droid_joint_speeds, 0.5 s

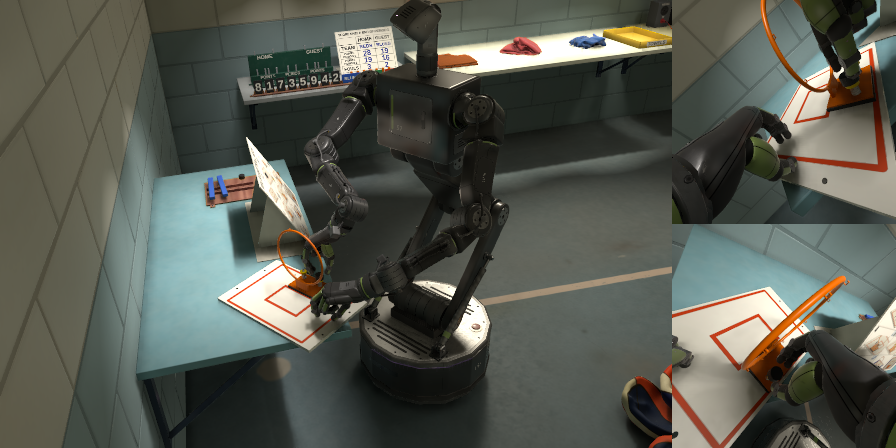R joints 67 -7 -87 59 37 -102 131, 540 20 780, 8 6 -99, 43 -90 -2, 30, tips 15 24 124, 23 69 125, 6 69 126, -10 40 66, -22 39 59. L joints 39 21 -31 54 88 -45 -67, 631 139 739, 26 -32 -91, -57 71 -41, 29, tips 15 -25 124, 24 -69 125, 6 -70 125, -10 -40 66, -22 -39 59. Torso joints 380. Base. Camera 1428 1037 1724, -59 -62 -51, -70 71 -6

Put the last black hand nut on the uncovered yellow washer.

[0.15, 0.68, -0.04, 1.15, 0.00, -0.10, 0.07, 0.67, 0.000, 0.000, 0.000, 0.000, 0.002, 0.000, 0.000, 0.000, 0.000, 0.000, 0.000, 0.000, 0.000, 0.000, 0.000, 0.00, 0.00, 0.00, 0.01, 0.00, 0.00, 0.01, 0.55, 0.000, 0.002, -0.001, 0.000, 0.000, 0.000, 0.000, 0.000, 0.000, 0.000, 0.000, 0.000, 0.000, 0.000, 0.000, -0.002, 0.000, 0.000, 0.000]
